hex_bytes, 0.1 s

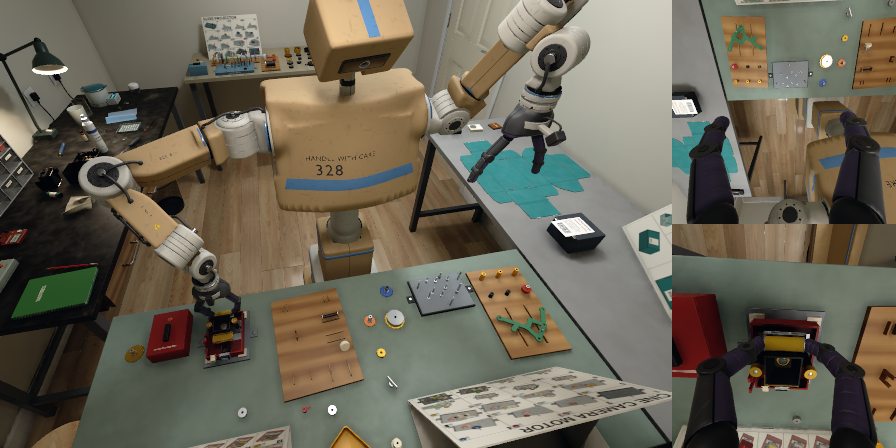R -329 819 458, -1 100 0, 98 0 20, 42, tips 0 -29 146, 0 29 146. L 359 410 557, 0 100 0, -98 0 -20, 126, tips 0 75 146, 0 -74 147. Base. Camera 888, -1 71 70, 100 1 0

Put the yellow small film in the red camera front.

800800800800800800A088007E280180081D801800800800800800800000800800800800800800800800800
